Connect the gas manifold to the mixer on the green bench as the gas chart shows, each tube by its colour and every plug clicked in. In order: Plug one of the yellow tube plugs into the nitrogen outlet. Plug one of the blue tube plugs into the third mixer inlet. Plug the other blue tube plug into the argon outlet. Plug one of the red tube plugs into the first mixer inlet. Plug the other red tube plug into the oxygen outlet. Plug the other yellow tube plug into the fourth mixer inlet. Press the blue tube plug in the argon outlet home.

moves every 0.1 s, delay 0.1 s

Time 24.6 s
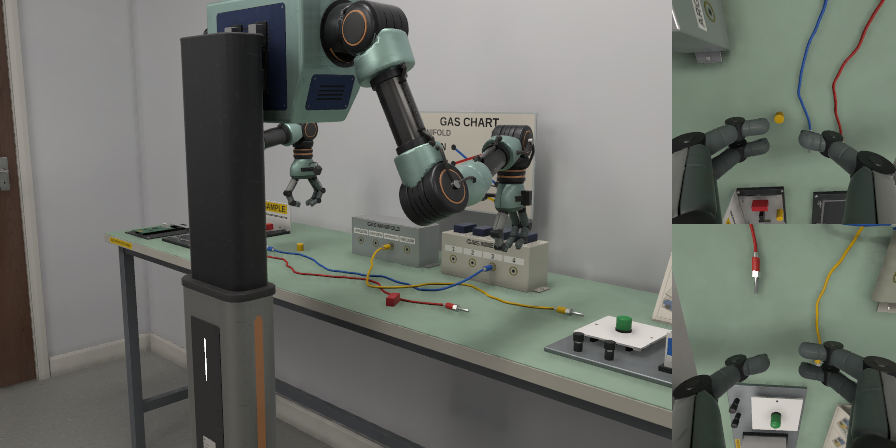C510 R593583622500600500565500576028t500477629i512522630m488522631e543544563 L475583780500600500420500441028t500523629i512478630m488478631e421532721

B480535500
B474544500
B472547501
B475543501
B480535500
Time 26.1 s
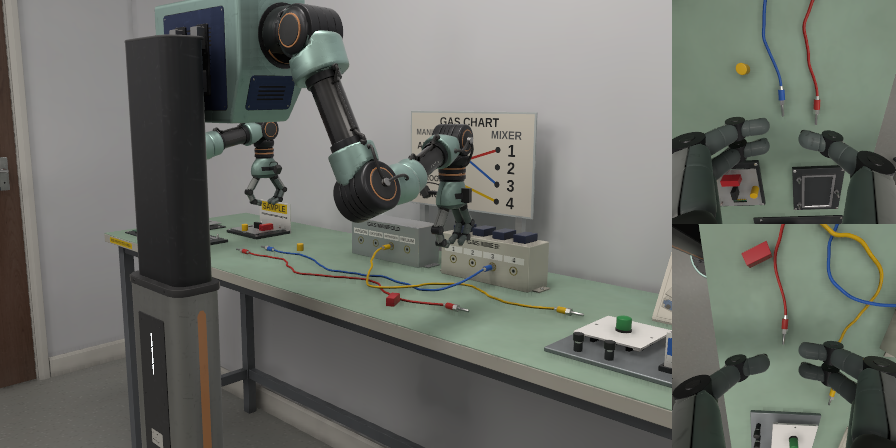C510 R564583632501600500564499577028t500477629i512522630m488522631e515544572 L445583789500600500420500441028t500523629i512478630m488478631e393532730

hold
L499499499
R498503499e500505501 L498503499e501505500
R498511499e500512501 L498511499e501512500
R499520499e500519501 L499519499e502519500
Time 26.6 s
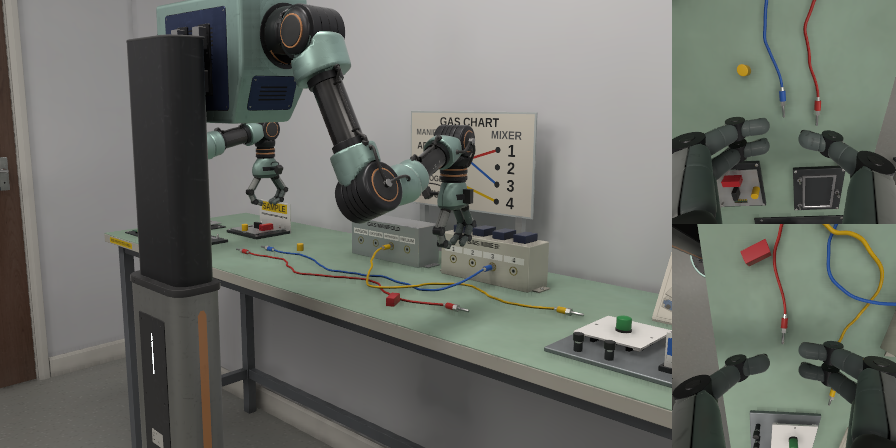C510 R564584631501600500564500576028t500477629i512522630m488522631e515546572 L446584789500600500420500441028t500523629i512478630m488478631e393534730

R500525499e498523502 L500525499e502523499
R500527499e498524502 L501526499e502524499
R500525499e499524501 L500525499e502524499
R500521499e500522501 L499521499e501522500
R499520499e501521501 L499520499e501521500
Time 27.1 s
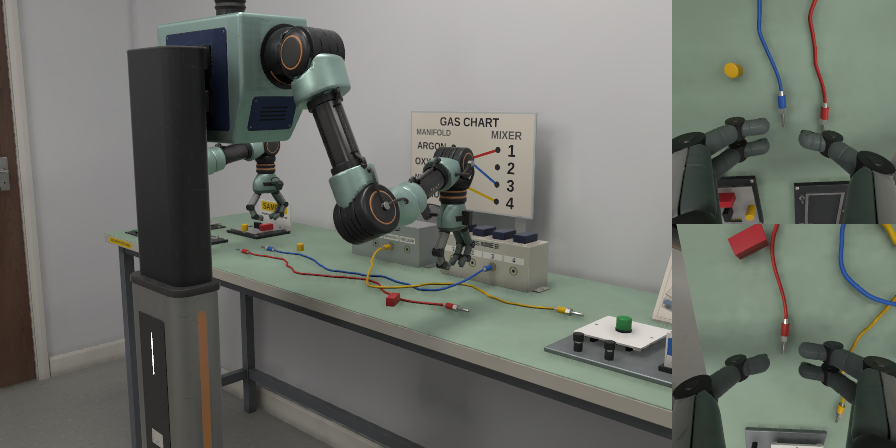C510 R564596631500600500564500576028t500477629i512522630m488522631e514555572 L446596789500600500420500441028t500523629i512478630m488478631e394544729

R499519499e500521501 L499518499e501521501
R499518499e501521501 L499517499e501521501
R500514499e503521501 L500514500e500520502
R500507499e503513501 Le500512502
hold
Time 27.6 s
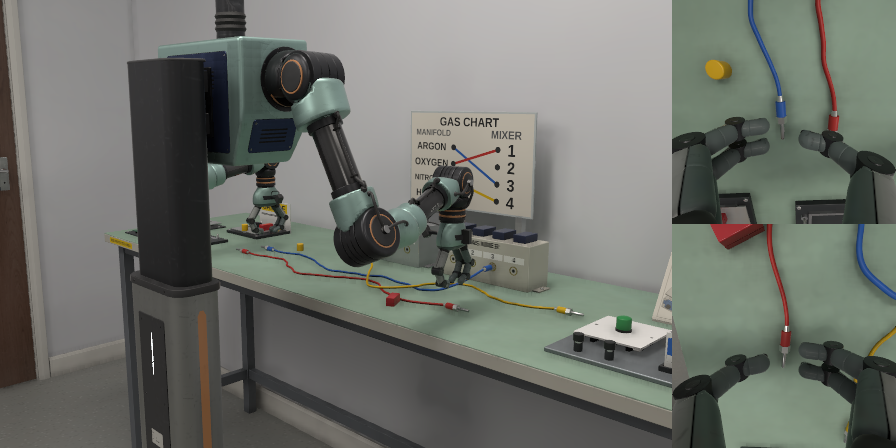C510 R564606631501600500564500577028t500477629i512522630m488522631e515567572 L446606789500600500420500441028t500523629i512478630m488478631e393555730

hold
L499500498
hold
R500501500 L500501498
R499509501 L503509496500501500500
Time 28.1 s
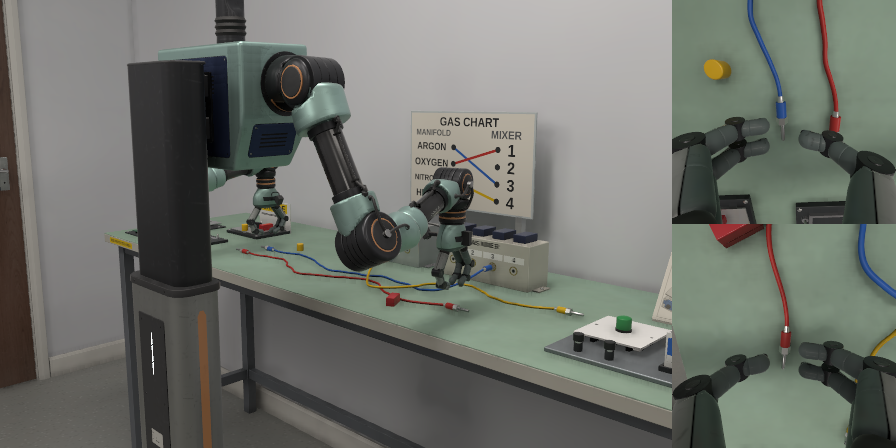C510 R564606631501600500564500576028t500477629i512522630m488522631e515567572 L446606789500600500420500441028t500523629i512478630m488478631e393555730

R498518503500501500500 L506518493
R497523503 L506523493500501500500
R498522502 L504522495500501500500
R499520500500500500500 L502521497500501500500
R499517499 L500518498
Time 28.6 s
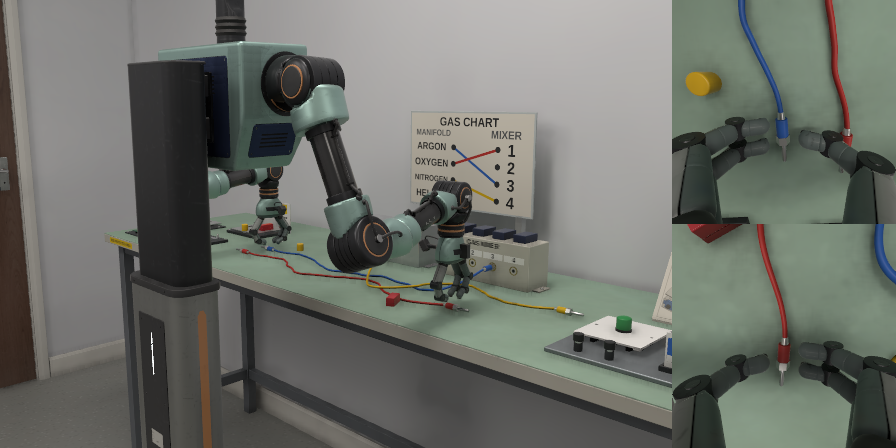C510 R564616633500600500565500576028t500477629i512522630m488522631e510569575 L449616787500600499419500442028t500523629i512478630m488478631e397559726

R499510499 L500510498
L499503499
R500500499
hold
Rt500505500i500496500m500496500 Lt500496501i500504501m500504501
Rm500495500 Lt500495501
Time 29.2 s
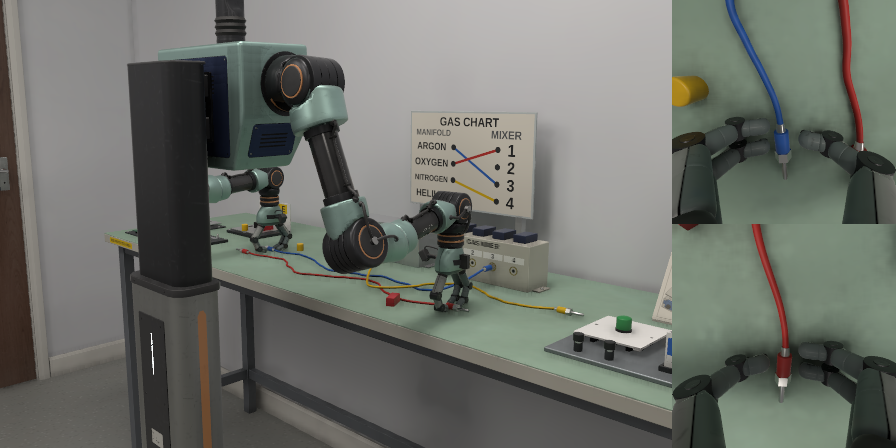C510 R564619633500600500565500576027t500477629i512522630m488522630e509570575 L449619787500600500418500442028t500523629i512478630m488479630e398560725

Ri500496500 Li500505500m500505500
Rt500503500i500496500m500495500 L499501499t500497500i500505500m500505500
Ri500496500m500495500 Lt500497500i500505500m500505500
Rt500503500i500496500m500495500 Li500505500m500505500
Rt500503500i500496500m500495500 Lt500497500i500505500m500505500
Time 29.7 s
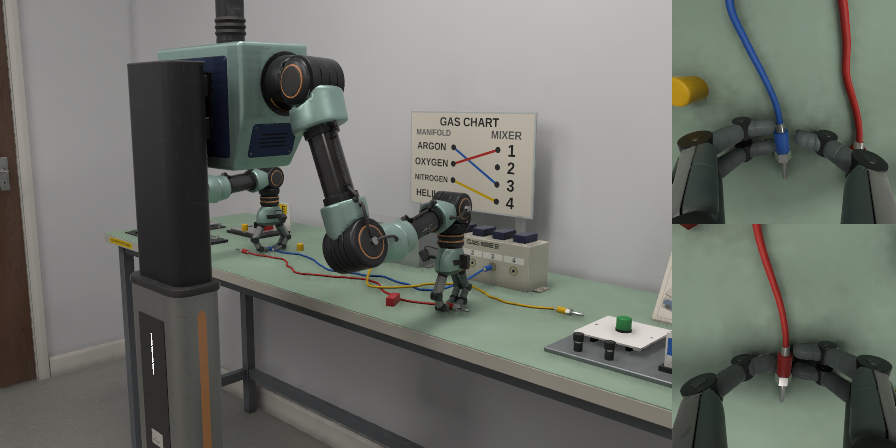C510 R564619632500600500565500576015t500483629i512516630m488514630e509570575 L449619787500600500418500442016t500518630i512485631m488485631e398560725

Rt500503500i500496500m500495500 Lt500496500i500505500m500505500
Rt500499500i500496500m500500501 Lt500496500i500505500m500505500
Ri500495500m500501500 Lt500500499i500501500m500501500
Rt500503498i500499499m500497498 Lt500494496i500505497m500505497
Rt500509495i500496497m500493496 Lt500488493i500510494m500510494
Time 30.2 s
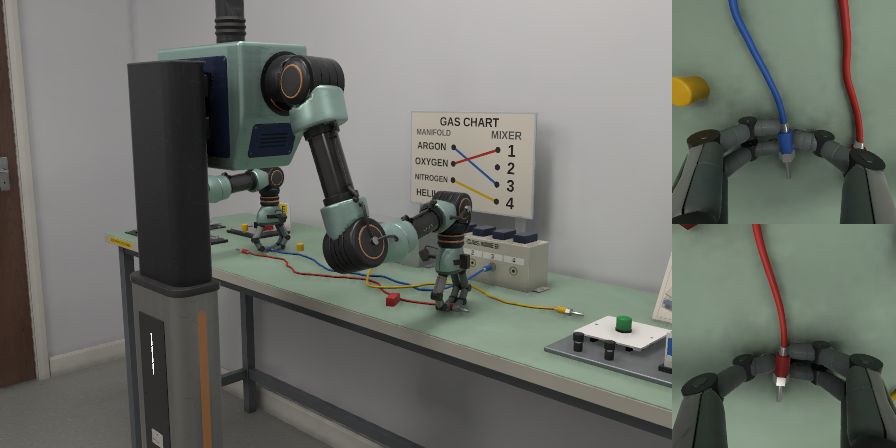C510 R564619633500600500565500576011t500483629i512511631m488512631e509570576 L449619787500600500418500442010t500516630i512489631m488489631e398560725

Rt500515492i500492495m500489494 Lt500484491i500513493m500513493
Rt500515492i500489494m500488494
hold
Rm500487494
hold
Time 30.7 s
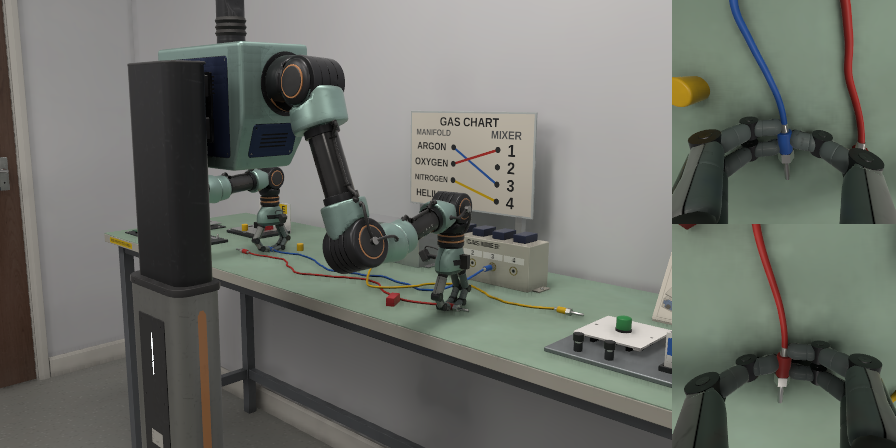C510 R564619633500600500565500576007t500487628i512511630m488511630e509570575 L449620787500600500418500442007t500514629i512490630m488489630e398560725

Ri500488494
hold
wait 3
R499499500 L498499499
R499495500 L498495499
R499490500 L499490499
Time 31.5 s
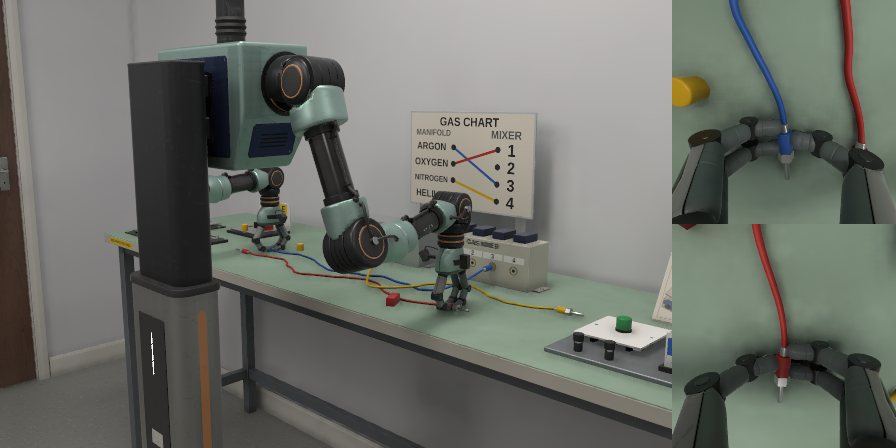C510 R564619633500600500565500576007t500487629i512511630m488511630e509570576 L449619787500600500418500442007t500514629i512490630m488490630e398560725

R500484499t500514492m500486493 L500484499
R500482499 L500482499
R500487499 L500486499
hold
hold
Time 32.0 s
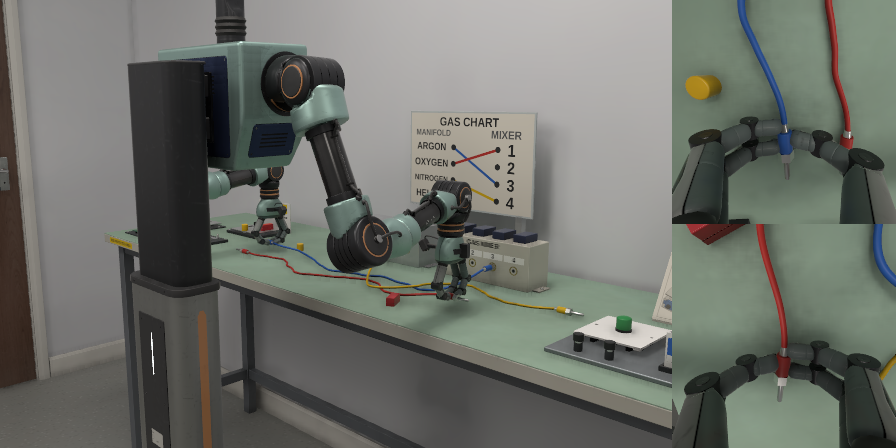C510 R564613633500600500565500576007t500487629i512511630m488510631e511569575 L449613787500600500418500442007t500514629i512490630m488490630e397558727

R499499499
L500498499500501500500
R499495502501496500500 L502495497500504500500
R499491506501492500500 L506491495500508500500
R499487512501487500500 L511487492500512500500
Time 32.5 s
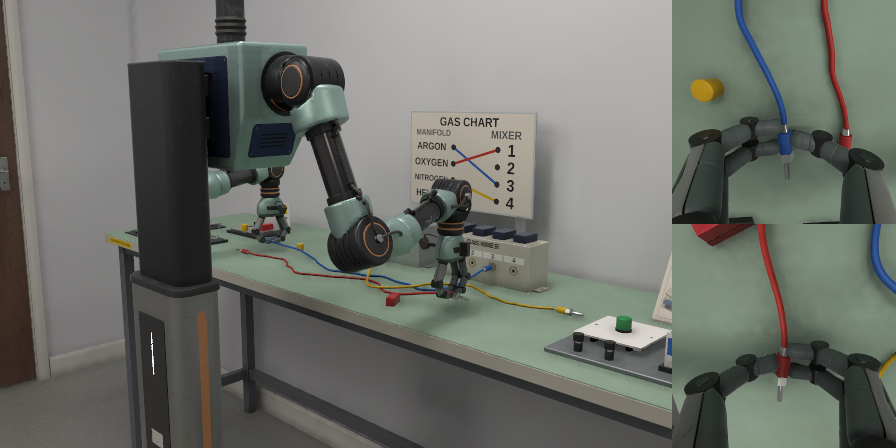C510 R564611634500600501561499579007t500487629i512511630m488510631e511569576 L450612786500600500415500447007t500514629i512490630m488490630e397559727

R499485515501484500500 L515485491500515500500
R499485518502482500500 L518484489500518500500
R499486519502481500500 L519486488500519500500
R499489521502481500500 L520489487500518500500
R499491521502482500500 L520491487500518500500
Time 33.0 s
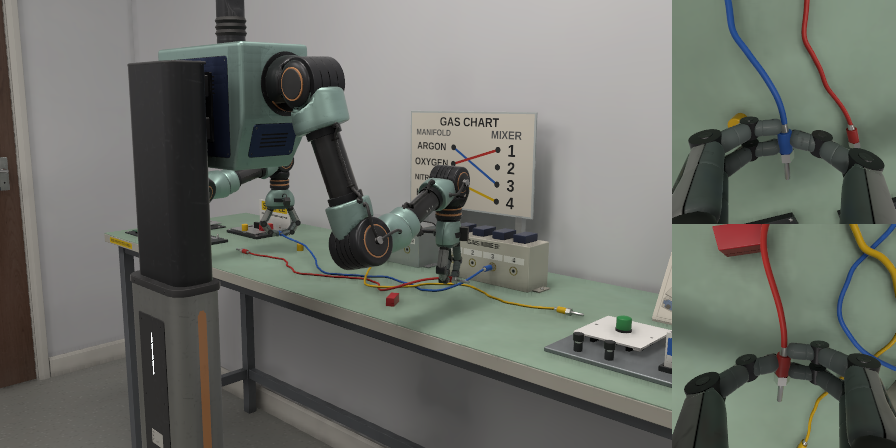C510 R563605642500600503537497593007t500487629i512511630m488510631e512571584 L458606781500600500404500471007t500514629i512490630m488490630e402560725

R499493523502482500500 L522493486499518500500
R498495523502481500500 L522496485499518500500
R498496524502481499500 L523497485500518500500
R499497524502481499500 L523496485500519500500
R499497524502482499500 L522496485500518500500
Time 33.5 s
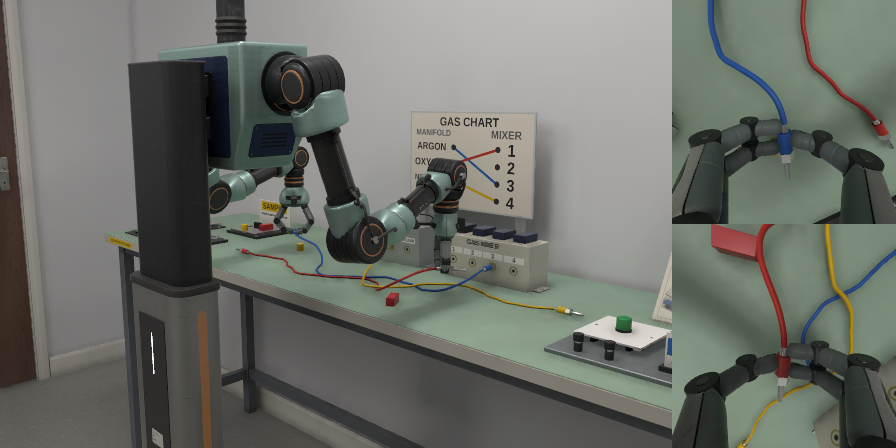C510 R563603656499600506501494600007t500487629i512511630m488510631e510571600 L471603774499600499400500507007t500514629i512490630m488490630e416563720

R499496525502482500500 L523496485500518500500
R498496525502481500500 L523497485500519500500
R498497524502481500500 L522497485500518500500
R499497524502481499500 L522496485500518500500
R499496524502482499500 L523496485500518500500
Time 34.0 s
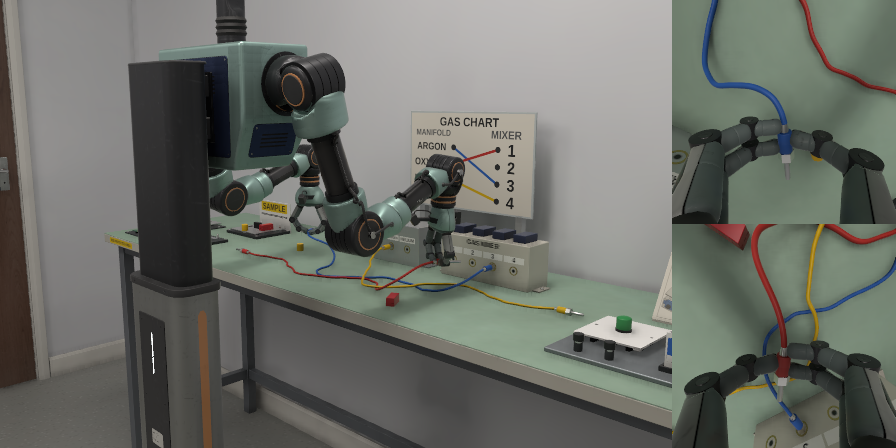C510 R563601669496600509468491594007t500487629i512511630m488510631e509569613 L483602767499600499408499539007t500514629i512490630m488490630e428564714

R498496524502482500500 L523496485500518500500
R498496525502481500500 L523496485500519499500
R499497524502482499500 L522497486500518500500
R499497523502482499500 L522498486500518500500
R499499523503481500500 L522498487500518500500
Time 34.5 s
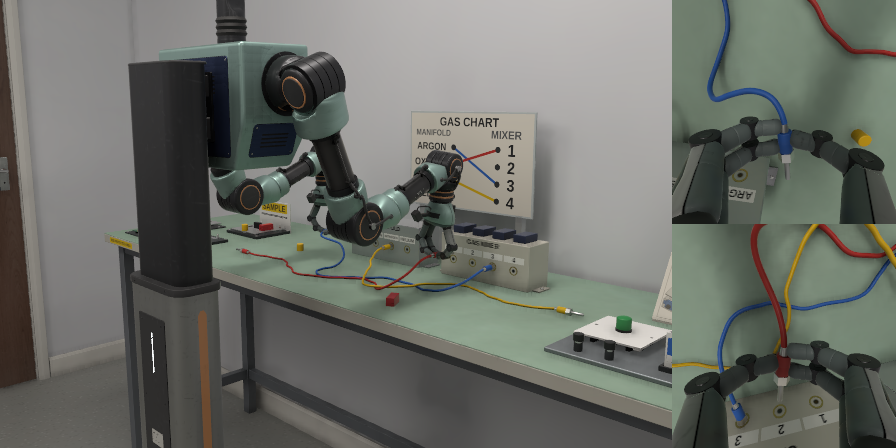C510 R562600682494599510439488578007t500487629i512511630m488510631e510565624 L494601760499600499425500566007t500514629i512490630m488490630e439563708

R501502521502482500500 L520501489500518500500
R503508519502486500500 L519508492500514500500
R504513518501491500500 L518514496500509500500
R506518515501496500500 L514519500500504499500
R506520511 L510520503
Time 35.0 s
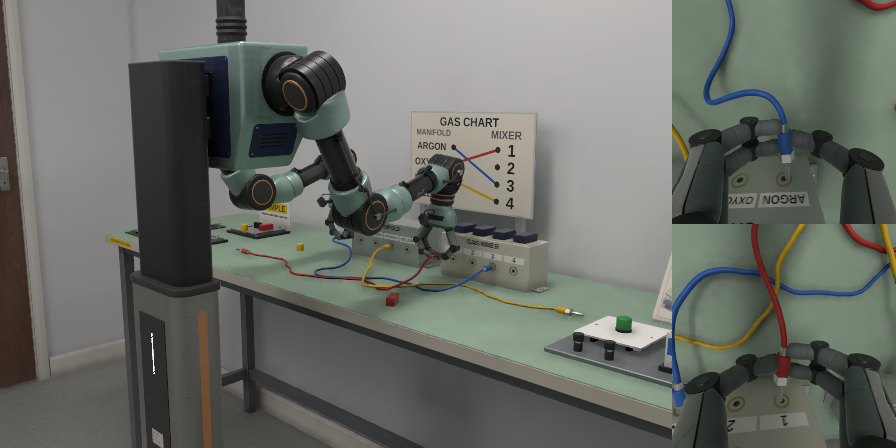C510 R564605693491599511424486563007t500487629i512511630m488510631e513561630 L504606757499600499441500580007t500514629i512490630m488490630e446560706

R504514504 L504513503
L501504501
hold
hold
hold
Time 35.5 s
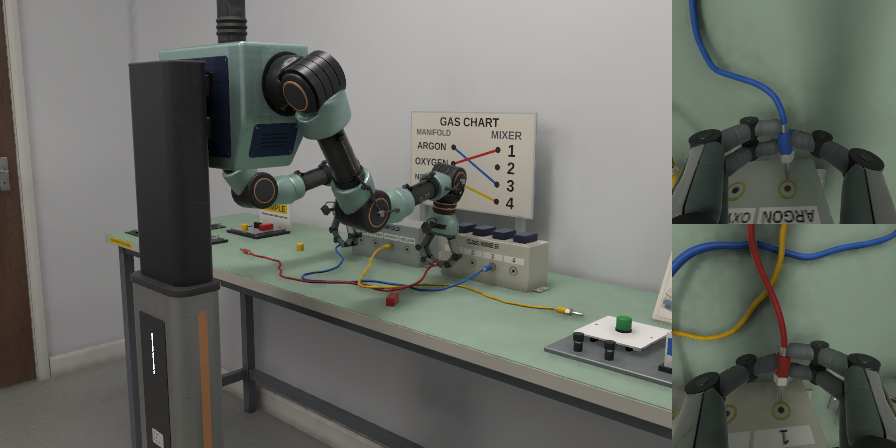C510 R565609694491599511424486563007t500487629i512511630m488510631e514560631 L506610758499600499440500580007t500514629i512490630m488490630e446560706

hold
L499499500
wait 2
L499499499
hold
R500499500
R501499503 L502499501500501500500
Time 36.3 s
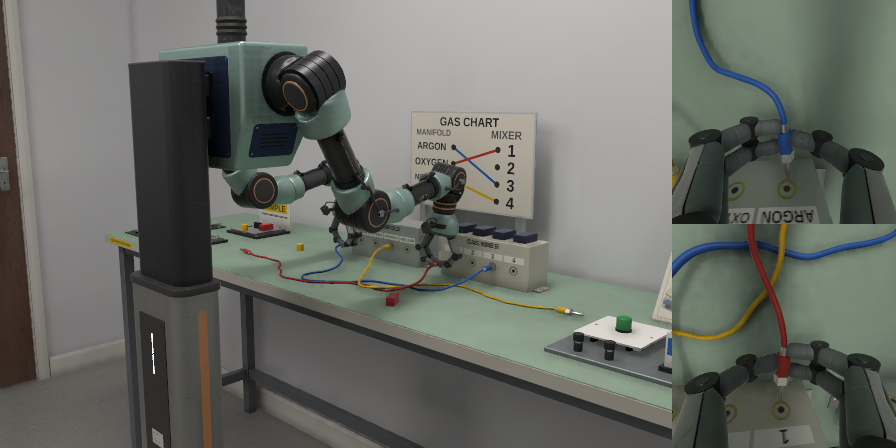C510 R565609694491599511424486563007t500487629i512511630m488510631e515560631 L506610758499600499440500580007t500514629i512490630m488490630e446560707

R503498505 L504498503
R504499505 L505498504
R504499504 L504498503
R504499504 L504498503
R505498504 L505498504
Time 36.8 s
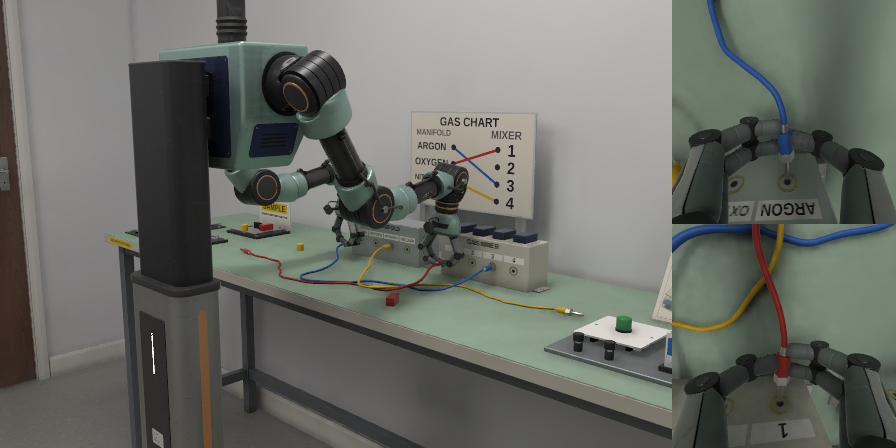C510 R567609697491599511424486563007t500487629i512510630m488510631e517558633 L508610760499600499441500581007t500514629i512490630m488490630e448558709

R505499505 L506499505
R506498506 L506499506
R507499506 L506499506
R507499506 L506498506
R508498507 L507499506
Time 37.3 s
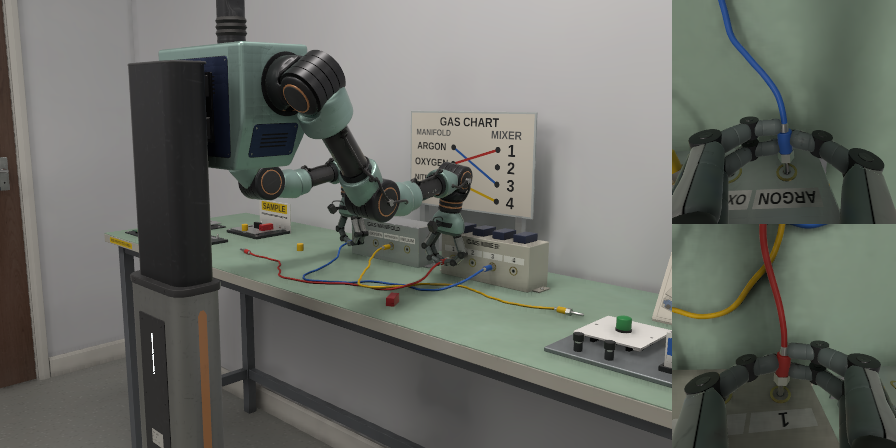C510 R570609700491599511424486563007t500487629i512511630m488510631e521555635 L511610763499600499441500581007t500514629i512490630m488490630e451554712

R508499506 L508499508
R508499507 L507499507
R509499508 L509498508
R511498509 L510499509
R512499509 L510499510
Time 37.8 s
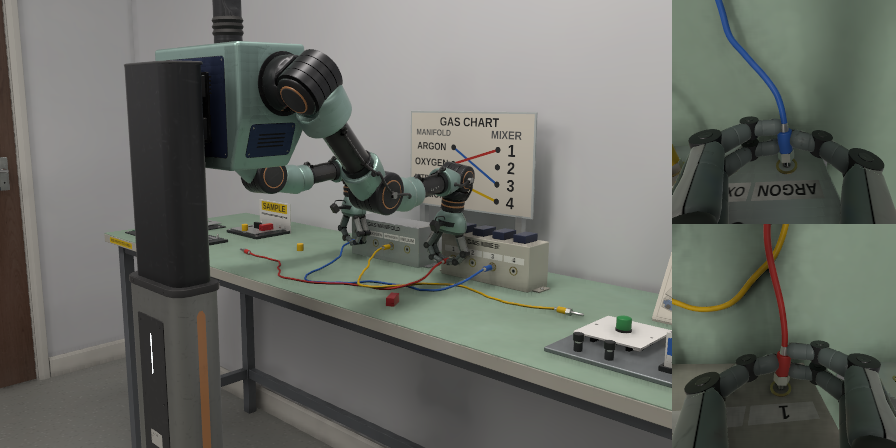C510 R572609701491599511424486563007t500487629i512511630m488510631e524551637 L513609765499600499441500581007t500514629i512490630m488490630e454551715

R510499508 L509499508
L507499506
R507498506 L506499505
R507499505 L505499505
R505499504 L503499503
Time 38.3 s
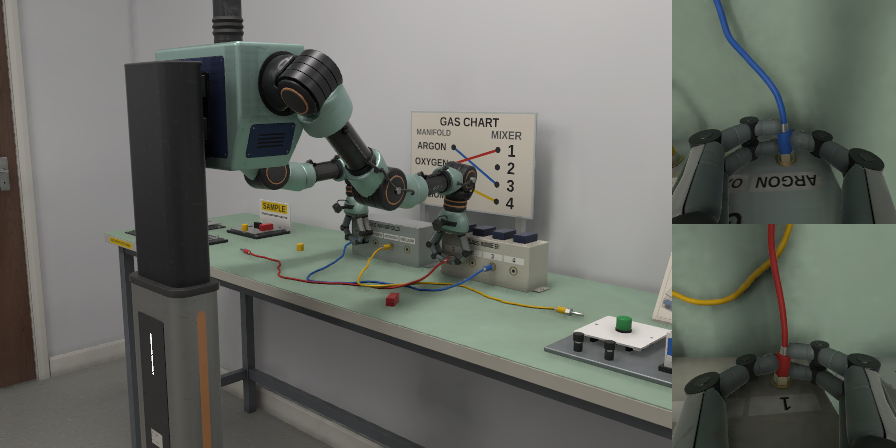C510 R573609702491599511424486563007t500487629i512511630m488510631e525550638 L514609766499600499441500581007t500514629i512490630m488490630e455549716

R502499501 L501499501
R500499500500500499500 L499499499
R499499498 L497499498
hold
R499499498 L498499498
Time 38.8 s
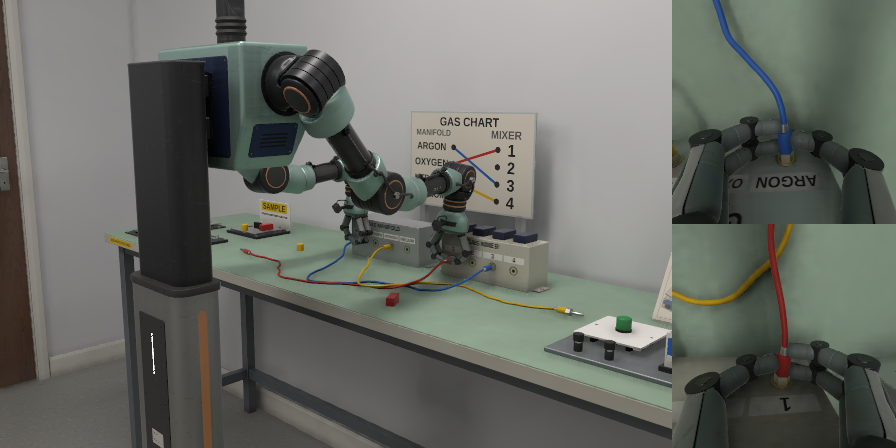C510 R573609702492599511424486563007t500487629i512511630m488510631e523552637 L514609766499600499441500581007t500514629i512490630m488490630e453551714

hold
hold
R500499499t500514491i500488493 Lm500513493
R500499500t500509494i500493495m500492494 L499500499t500491494i500507495m500508495
Rt500499499i500503499m500503498 Lt500501499i500496499m500497499
R500497499t500491501i500510500m500510499 L499498499t500508501i500489500m500490500
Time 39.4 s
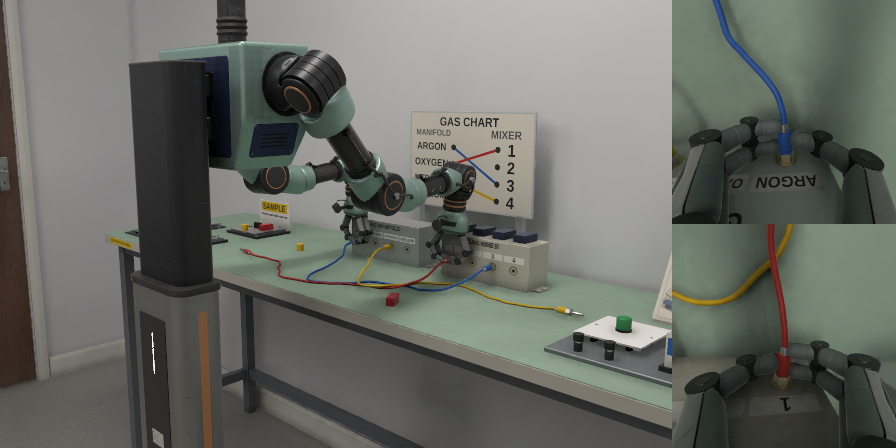C510 R573609702492599511424487563007t500487629i512511630m488511631e523552637 L514609766499600499441500581007t500514629i512490630m488489630e453551714

R499487496t500490502i500511501m500511500 L497489497t500509502i500488500m500489500
R498477491t500491501i500509501 L494479496t500508502i500491501m500491501
R501475484500505500500t500497500i500504500 L488475497500497500500t500503500i500496500m500496500
R507479478499510500500i500501500m500501500 L481478498500493500500i500499500m500499500
R513489473498515501500 L475486501500488500500
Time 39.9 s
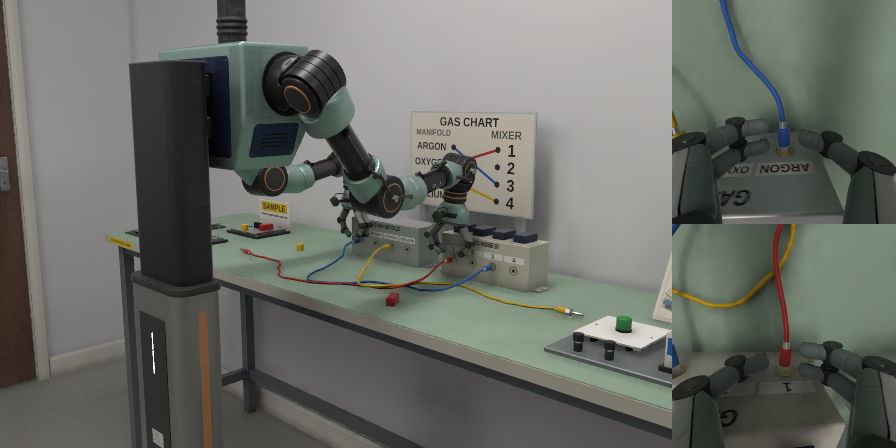C510 R574601698492599511426487566028t500477630i512522631m488522631e523555634 L511602765499600499439500579028t500523630i512478630m488478631e451554713

R517495471498518501500 L471494503500484501500
R519500470498519501500 L469499505500482501500
R520501470498520500500 L468500505500482500500
R521500469498520500500 L466501506500481500500
R520500469498520500500 L466500506500481500500
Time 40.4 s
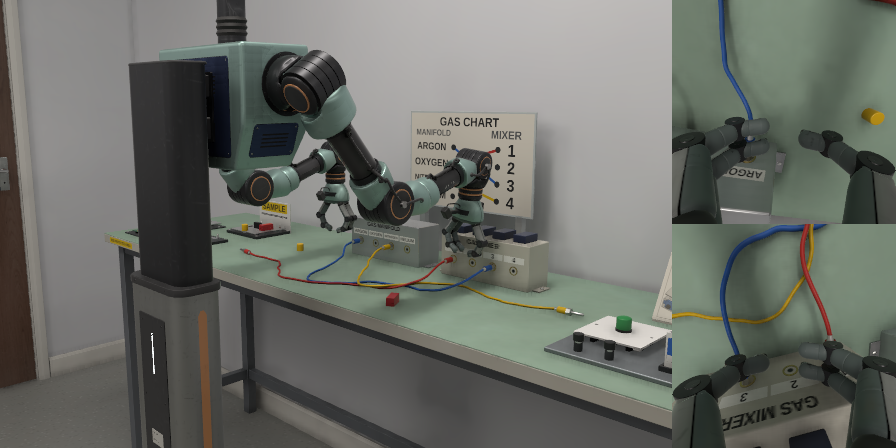C510 R583600683495599510452489587028t500477630i512522631m488522631e528557624 L496600767499600499419500559028t500523629i512478630m488478630e438560714

R519500470498520500500 L467500505500482500500
R519501469498520500500 L467500505500482500500
R519500470498519500500 L468500505500482500500
R520500470498519500500 L467500506500482500500
R520500470498520500500 L466501506500482500500
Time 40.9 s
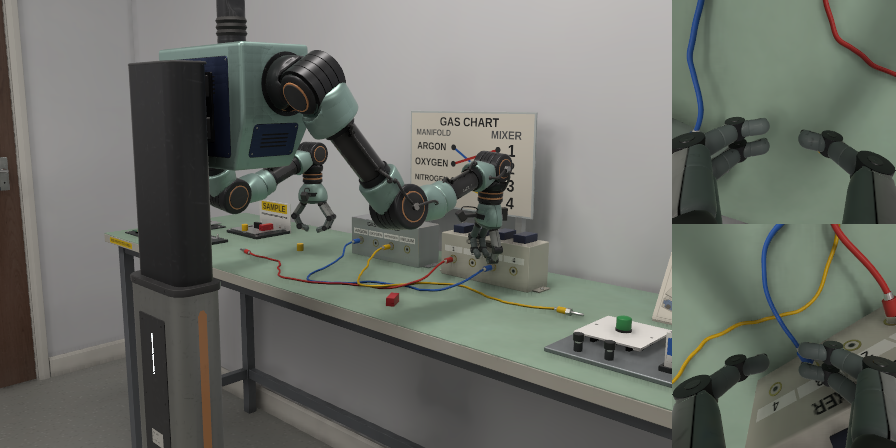C510 R594600668498600508484492598028t500477630i512522631m488522631e535557613 L479600770500600499404500529028t500523629i512478630m488478630e422564717

R520500470498520500500 L467501505500482500500
R520500469498520500500 L467501505500482500500
R519500470498519500500 L468500505500483500500
R519500469498520500500 L467500505500482500500
R519500470498520500500 L468500505500482500500
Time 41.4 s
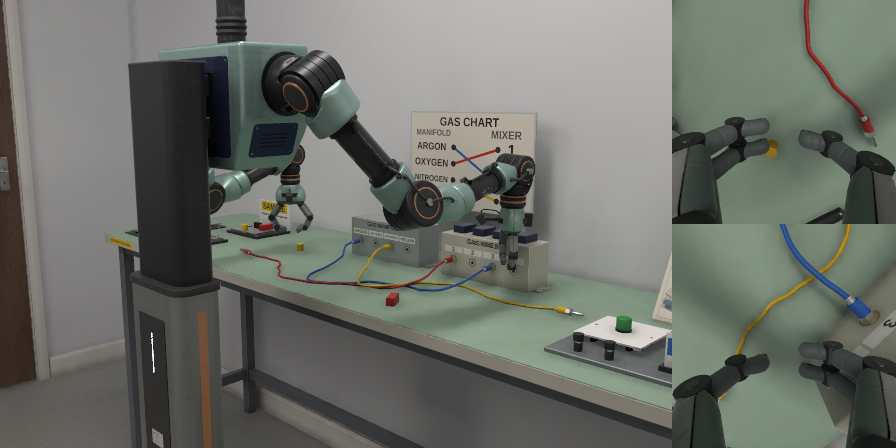C510 R604601653500600504520496598028t500477630i512522631m488522631e541555603 L463601773500600500400500498028t500523629i512478630m488478631e404563721

R520500469498520500500 L467500506500482500500
R520500470498520500500 L467500506500482500500
R519501470499519500500 L468501505500482500500
R521501469499519500500 L466502505500482500500
R522504467499516500500 L464505505500486500500
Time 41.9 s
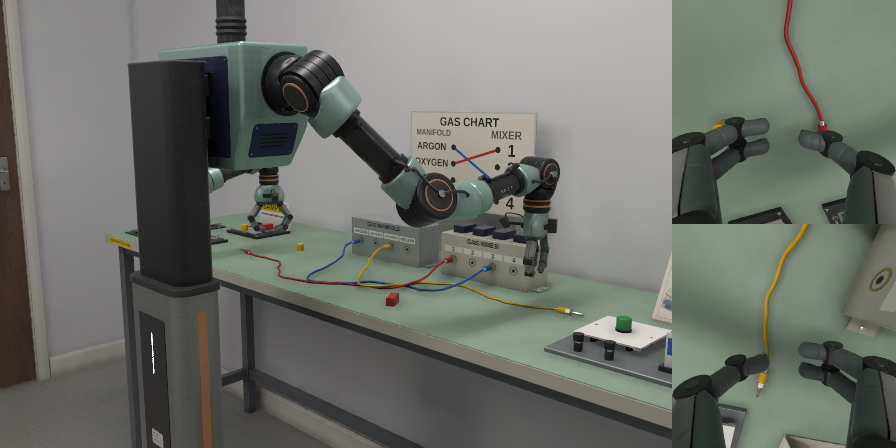C510 R615602637500600501553499585028t500477630i512522631m488522631e547550595 L446602776500600500406500466028t500523629i512478630m488478631e384555726

R523507466499511500500 L463508506500490500500
R521510467499506500500 L466510506
R517509474 L473509504
R509506484 L484506502
R503502494
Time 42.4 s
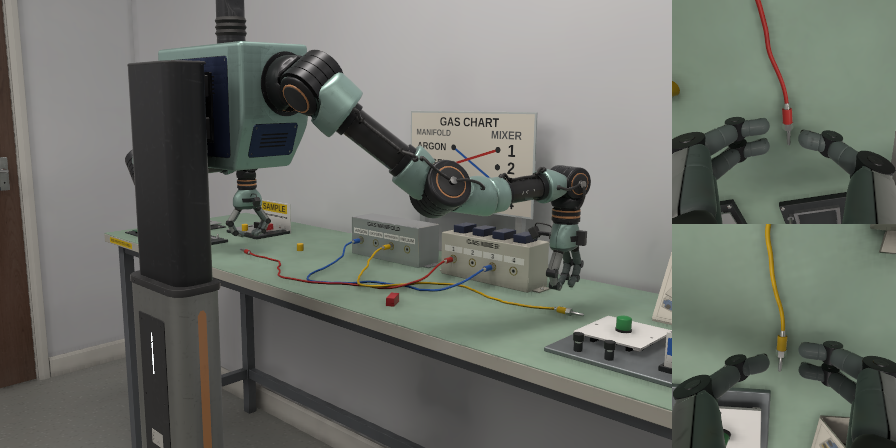C510 R625606623499600500564500577028t500477630i512522631m488522631e551545592 L431606779500600500411500455028t500523629i512478630m488478630e370546728

hold
hold
hold
L499499499
hold
R498499500
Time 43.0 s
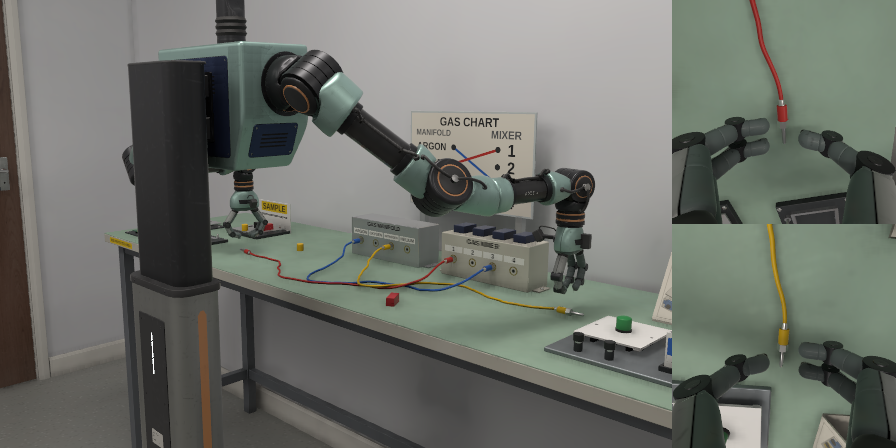C510 R626606622500600500564500577028t500477630i512522631m488522631e552545592 L430606779500600500411500455028t500523629i512478630m488478630e369545728

hold
hold
hold
R497508502500501500500 L501509497
R494517504 L503518494500501500500
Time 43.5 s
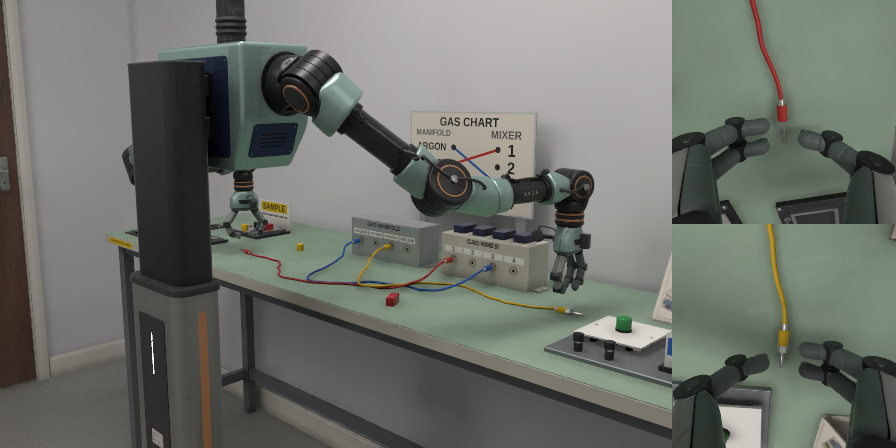C510 R625607622500600500564500577028t500477630i512522631m488522631e551545592 L430608779500600500411500455028t500523629i512478630m488478630e369546727

R494523504500501500500 L504522494
R496521503 L502521496500501500500
R497520501 L501520497
R498517500 L500517498
R499509499 L500509500
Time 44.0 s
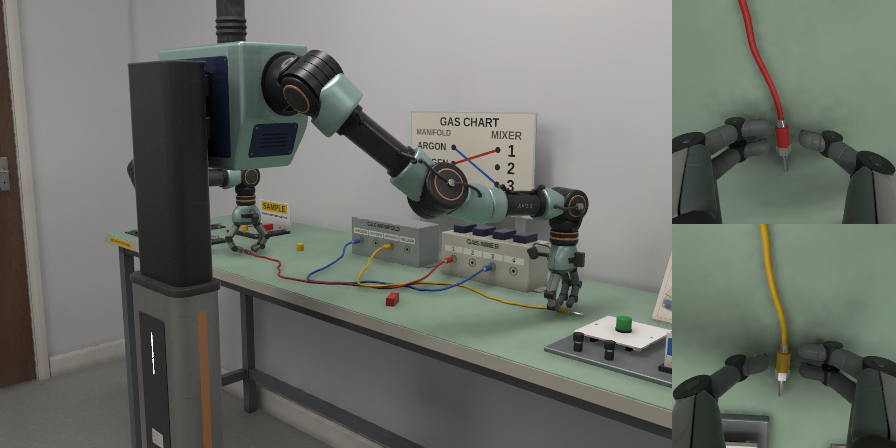C510 R623618624500600500565500576028t500477630i512522631m488522631e550547595 L432618777500600500410500456028t500523629i512478630m488478630e373552723

hold
hold
L499500499
Rt500505500i500496500m500496500 Lt500495500i500504500m500504500
Ri500495500m500495500 Lm500505500
Rt500505500i500495500m500495500 Lt500495500i500505500
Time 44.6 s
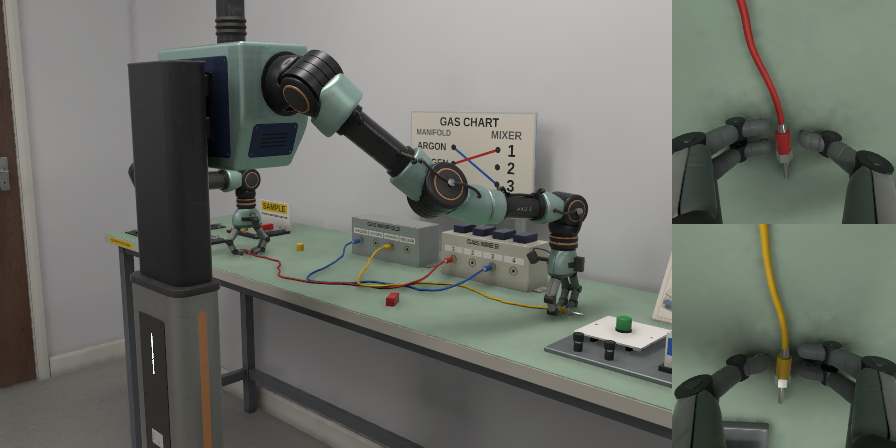C510 R623619624500600500565500576022t500480630i512519631m488519630e550547596 L432619777500600500410500456022t500520629i512481630m488481630e375554722

Rt500503500i500495500m500495500 L499500500i500505500m500505500
Rt500502500i500495500m500495500 Lt500498500m500505500
Rt500503500i500495500m500495500 Lt500498500i500505500
Rt500503500i500495500m500495500 Lt500497500i500505500m500505500
Rt500504500i500495500m500495500 Lt500496500m500505500
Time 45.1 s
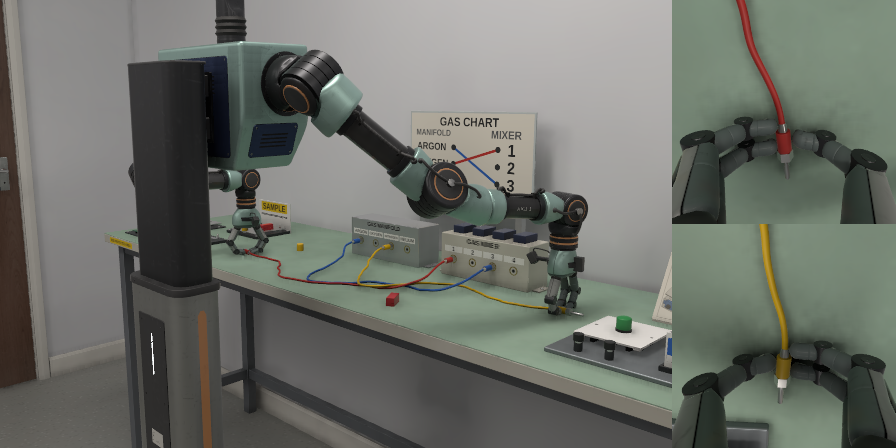C510 R623619624500600500565500576011t500484630i512512631m488512631e550547596 L432619777500600500410500456012t500516629i512487630m488487630e375554722

Rt500499500i500498500m500500499 Lt500496500i500505500
Rt500506496i500495497m500495497 Lt500498499i500502499m500501499
Rt500512493i500491495m500490495 Lt500492495i500507496m500507496
Rt500516490i500487492m500487493 Lt500486491i500511493m500512493
Ri500488493 Lt500485491i500512493m500512493
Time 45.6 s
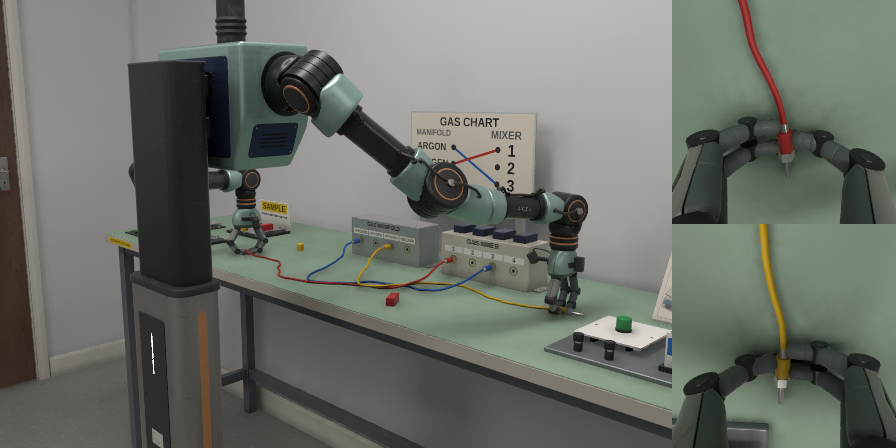C510 R623619624500600500565500576007t500486629i512510630m488511630e550547596 L432620777500600500410500456008t500514629i512489630m488489630e375554722

R499499499 Lm500512494
hold
Rm500487493 Li500512494
Ri500488493
hold
